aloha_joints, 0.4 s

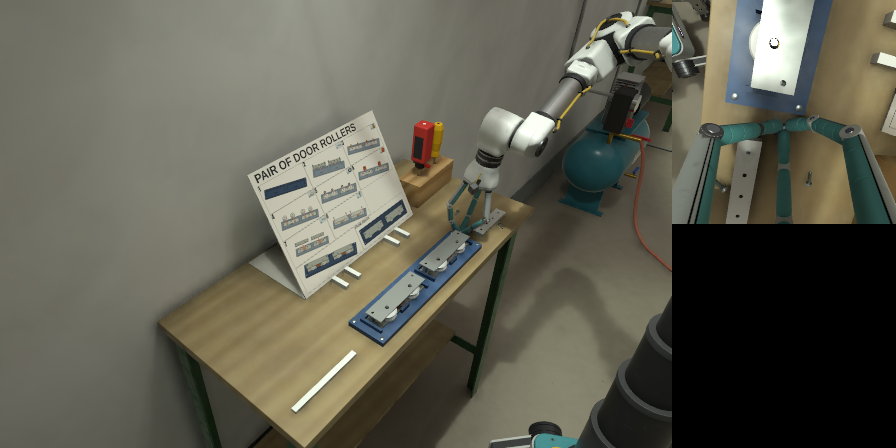R joints 42 78 -81 130 48 -63 108, 399 -347 12, 16 1 -99, 68 -73 10, 3, tips 0 -8 199, 8 4 199, -6 4 199. Torso joints 483. Base. Camera 490 732 801, 18 -78 -60, -98 -21 -1
[0.737, 1.358, -1.421, 2.263, 0.835, -1.101, 1.885, 0.02, 0.000, -0.008, 0.199, 0.008, 0.004, 0.199, -0.006, 0.004, 0.199, 0.483, 0.000, 0.000, 0.000]

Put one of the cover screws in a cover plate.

[0.782, 1.318, -1.386, 2.199, 1.003, -1.196, 1.932, 0.00, 0.000, -0.008, 0.198, 0.004, 0.002, 0.199, -0.004, 0.003, 0.198, 0.483, 0.000, 0.000, 0.000]
